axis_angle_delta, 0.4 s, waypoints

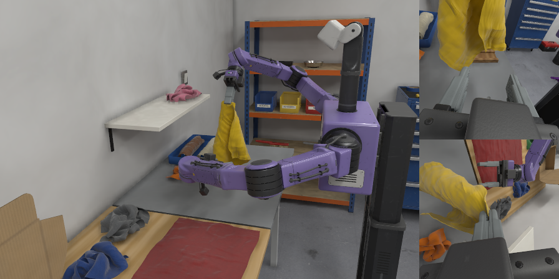R 498 -72 405, 6 64 -76, 7 76 65, 3. L 487 82 196, -28 -92 -26, -96 29 0, 59. Base. Camera 148 1323 732, 28 -90 -32, -96 -29 -3

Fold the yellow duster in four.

right position: 0.1 -0.1 0.0; rotation: 0.77 0.18 0.61 0.1; gripper: 0.3
left position: 1.0 -4.9 0.7; rotation: 0.00 0.01 -1.00 13.2
base: 0.0 0.0 0.0
